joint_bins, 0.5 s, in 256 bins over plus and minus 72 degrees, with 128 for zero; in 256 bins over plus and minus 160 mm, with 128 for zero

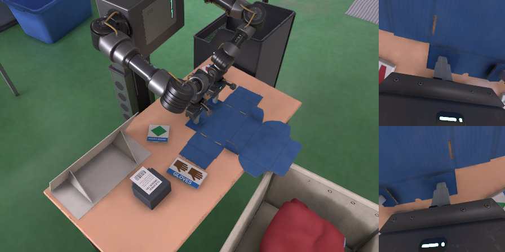R joints 79 10 -118 108 -65 -19 7, 385 -94 27, 0 0 -100, -2 -100 0, 0. L joints 79 7 -118 105 -64 -18 6, 389 75 27, 0 0 -100, -1 -100 0, 0. Torso joints 815. Base. Camera 935 -927 1252, -36 51 -78, 82 57 -1

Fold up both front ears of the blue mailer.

135 129 131 131 125 135 137 70 131 129 131 140 122 127 148 93 129 128 128 128
